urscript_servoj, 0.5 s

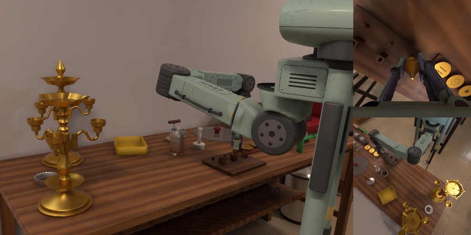R joints 4 102 91 109 79 85 -131, 476 -404 56, 0 0 -100, 33 -95 0, 29. Torso joints 596. Base. Camera 42 813 467, 49 -84 -24, -85 -52 6
servoj([0.0620, 1.7768, 1.5952, 1.8971, 1.3846, 1.4815, -2.2809])
rq_move(193)
set_torso([0.596])
set_base([0.000, 0.000, 0.0000])

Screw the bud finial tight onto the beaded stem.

servoj([-0.0451, 1.8760, 1.4377, 1.9117, 1.2385, 1.5898, -2.3388])
rq_move(218)
